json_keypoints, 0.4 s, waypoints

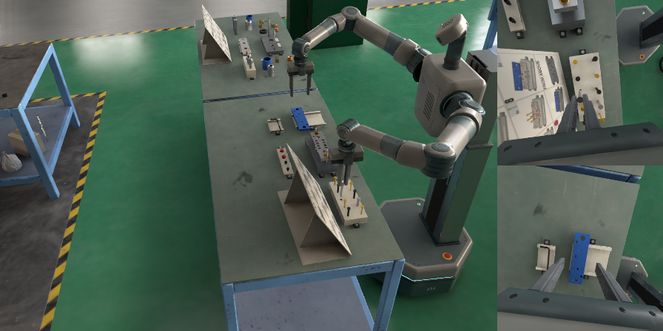R 635 -360 164, 0 0 -100, -100 -6 0, 76. L 575 323 131, 1 0 -100, -100 -5 -1, 14. Base. Camera 1010 1671 1360, -3 -78 -63, -100 8 -5
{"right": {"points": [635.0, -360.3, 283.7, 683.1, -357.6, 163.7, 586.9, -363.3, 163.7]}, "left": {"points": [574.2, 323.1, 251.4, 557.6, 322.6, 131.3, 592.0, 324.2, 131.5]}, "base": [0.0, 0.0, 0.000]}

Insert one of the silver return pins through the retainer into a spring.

{"right": {"points": [635.1, -359.8, 283.8, 683.2, -357.2, 163.8, 587.1, -362.9, 163.8]}, "left": {"points": [579.4, 240.3, 337.7, 569.7, 240.2, 217.7, 589.7, 241.1, 217.7]}, "base": [0.0, -0.1, 0.000]}
